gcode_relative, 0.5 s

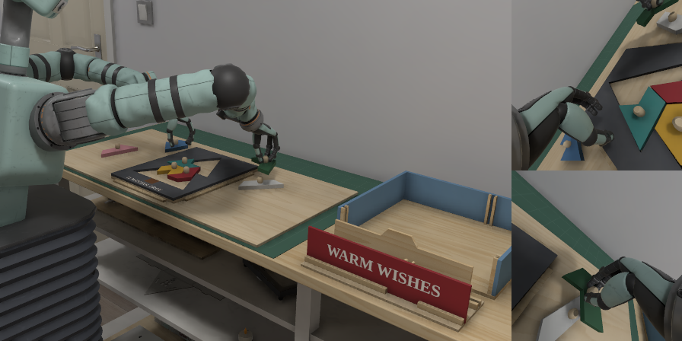R 613 -302 886, 1 -2 -100, 97 -23 1, 9, tips 13 28 105, 21 47 105, 6 51 105. L 566 -13 877, -1 0 -100, -96 27 1, 39, tips 12 -13 105, 20 -65 105, 5 -65 105. Base. Camera -553 -1265 1409, 71 61 -35, 65 -76 2

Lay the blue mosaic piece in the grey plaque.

T1 G91 G1 X-5.8 Y69.4 Z-0.2 A-0.5 B0.2 C40.3 S0.0
T2 G91 G1 X67.5 Y92.2 Z-1.1 A0.1 B-0.2 C-10.3 S39.2
